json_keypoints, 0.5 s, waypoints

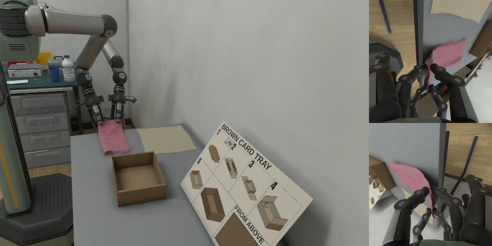R 350 -218 52, 19 -59 -78, 0 80 -60, 1, tips 0 -11 146, 23 78 145, 0 7 148, -23 78 145. L 439 -219 54, -20 -59 -78, 0 -80 60, 0, tips 0 8 146, 23 -85 142, 0 -8 148, -23 -83 143. Base. Camera 228 -1437 670, 39 80 -45, 91 -40 8
{"right": {"points": [326.2, -146.9, 145.8, 349.5, -225.8, 57.8, 349.5, -209.3, 45.4], "thumb": [0.0, -11.0, 146.0], "index": [23.0, 77.9, 144.7], "middle": [0.0, 7.4, 147.8], "ring": [-23.0, 77.9, 144.7]}, "left": {"points": [462.4, -147.9, 147.8, 438.9, -226.8, 59.9, 438.9, -210.8, 47.9], "thumb": [0.0, 8.4, 146.3], "index": [23.0, -85.4, 141.9], "middle": [0.0, -8.5, 148.3], "ring": [-23.0, -82.9, 143.4]}, "base": [0.0, 0.0, 0.000]}

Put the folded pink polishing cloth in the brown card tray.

{"right": {"points": [327.5, -162.2, 222.8, 350.2, -223.7, 121.8, 350.4, -205.8, 112.9], "thumb": [0.0, 2.6, 140.2], "index": [23.0, 77.8, 144.6], "middle": [0.0, -11.6, 139.0], "ring": [-23.0, 77.8, 144.6]}, "left": {"points": [465.2, -165.3, 225.7, 441.2, -225.9, 124.5, 441.4, -208.0, 115.7], "thumb": [0.0, -5.2, 140.4], "index": [23.0, -82.4, 143.0], "middle": [0.0, 11.5, 138.4], "ring": [-23.0, -86.9, 141.2]}, "base": [0.0, -0.2, 0.000]}
